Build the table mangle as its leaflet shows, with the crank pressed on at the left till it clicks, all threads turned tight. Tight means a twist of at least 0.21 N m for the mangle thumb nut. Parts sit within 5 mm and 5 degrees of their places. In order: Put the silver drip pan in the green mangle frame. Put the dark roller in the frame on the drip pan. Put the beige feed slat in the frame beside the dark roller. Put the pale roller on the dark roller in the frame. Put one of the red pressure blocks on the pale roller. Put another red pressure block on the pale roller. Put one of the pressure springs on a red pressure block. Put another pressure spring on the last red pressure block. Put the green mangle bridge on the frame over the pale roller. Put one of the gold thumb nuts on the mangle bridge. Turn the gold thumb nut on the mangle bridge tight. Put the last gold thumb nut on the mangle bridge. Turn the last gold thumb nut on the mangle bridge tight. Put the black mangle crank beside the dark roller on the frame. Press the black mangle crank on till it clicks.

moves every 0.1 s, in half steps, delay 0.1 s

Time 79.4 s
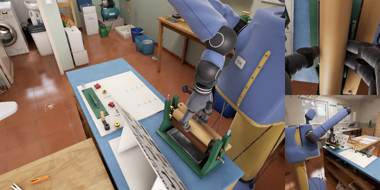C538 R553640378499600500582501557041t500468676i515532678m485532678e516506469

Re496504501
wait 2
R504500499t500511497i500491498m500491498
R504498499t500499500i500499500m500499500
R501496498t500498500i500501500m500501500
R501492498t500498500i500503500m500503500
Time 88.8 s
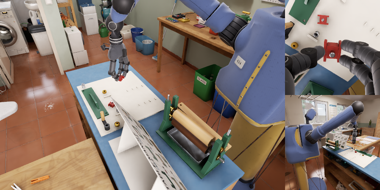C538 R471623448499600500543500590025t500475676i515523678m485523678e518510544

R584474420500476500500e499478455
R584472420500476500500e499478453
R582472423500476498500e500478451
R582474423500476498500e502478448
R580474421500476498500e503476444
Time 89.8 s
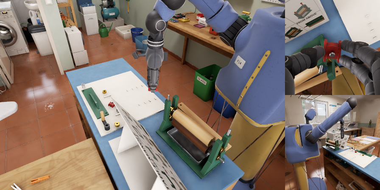C538 R513610408499600501501499600025t500475676i515523678m485523678e521494514

R580472421498478499500
R582472423500476498500
R582474423500478498500
R582474421500478498500e522480427
R580474421500478500500
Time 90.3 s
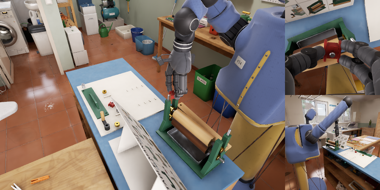C538 R535603388499600500480500598025t500475676i515523678m485523678e526488494

R582474423500480500500
R582476423498482499500
R582480423498482499500
R582488423500480498500e534490420
R582504423500478500500
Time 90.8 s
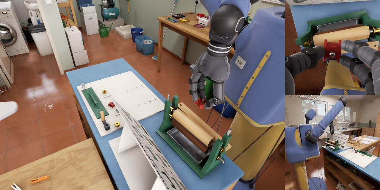C538 R555598368499600500463500593025t500475676i515523678m485523678e534483473

R577524426500476500500
R560556442498476499500
R539578464498478499500
R519580485498486499500
R507562496
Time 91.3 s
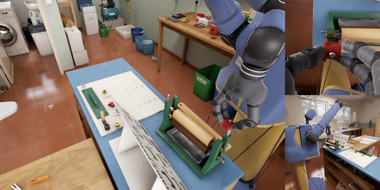C538 R572608351499600500444499583025t500475676i515523678m485523678e539486452

R502534501
R502510501500500500500
hold
hold
R500506502497498503500e499498504
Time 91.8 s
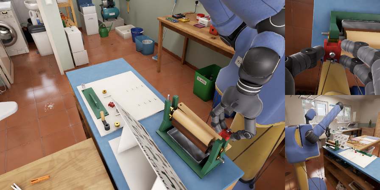C538 R573617351500600500442500582025t500475676i515523678m485523678e537491448

R501514504495498503500
R503520503494498501500
R503526503493500498500
R500536502493500496500
R502546501493500496500
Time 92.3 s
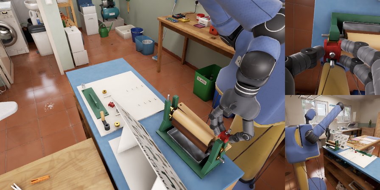C538 R573621351499600496441503581025t500475676i515523677m485523678e534493449

R504544499495500497500
R504534499
R506524499498500499500
R506520499
hold
